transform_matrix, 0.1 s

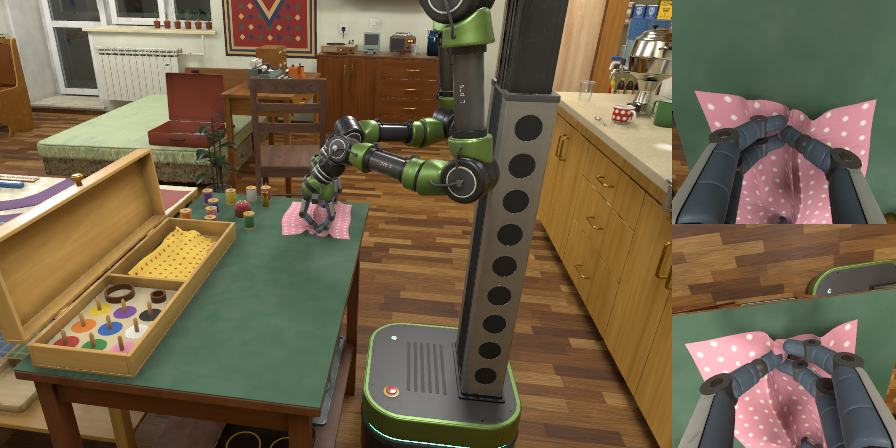R 395 -95 775, -1 1 -100, -100 4 1, 0, tips 0 -10 141, 12 8 142, -12 -2 145. L 387 85 774, 0 0 -100, 100 -1 0, 0, tips 0 4 140, 12 -6 143, -12 -5 144. Base. Camera 174 1343 1371, 12 -90 -42, -99 -13 1
right matrix: -0.038 -0.999 -0.005 0.395 -0.999 0.038 0.006 -0.095 -0.006 0.006 -1.000 0.775; gripper: 0.000; thumb: 0.000 -0.010 0.141; index: 0.012 0.008 0.142; middle: -0.012 -0.002 0.145
left matrix: 0.014 1.000 0.000 0.387 1.000 -0.014 0.000 0.085 0.000 0.000 -1.000 0.774; gripper: 0.000; thumb: 0.000 0.004 0.140; index: 0.012 -0.006 0.143; middle: -0.012 -0.005 0.144
base: 0.000 0.000 0.000

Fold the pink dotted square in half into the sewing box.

right matrix: -0.038 -0.999 -0.006 0.394 -0.999 0.038 0.006 -0.095 -0.006 0.006 -1.000 0.782; thumb: 0.000 0.011 0.130; index: 0.012 0.001 0.139; middle: -0.012 -0.023 0.132
left matrix: 0.014 1.000 -0.001 0.387 1.000 -0.014 0.000 0.085 0.000 -0.001 -1.000 0.780; thumb: 0.000 -0.015 0.129; index: 0.012 0.010 0.135; middle: -0.012 0.013 0.134
